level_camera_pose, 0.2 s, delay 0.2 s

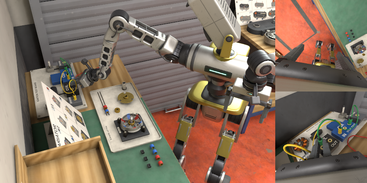R -343 997 1218, -84 49 21, 25 1 97, 12. L 363 709 704, 0 100 0, -89 0 46, 110. Base. Camera 1096, 0 66 75, 100 0 0
R414749555416549521525501597012 L591677426500600500411500546110 B500500500

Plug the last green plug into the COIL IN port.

R414751554416549521525501597000
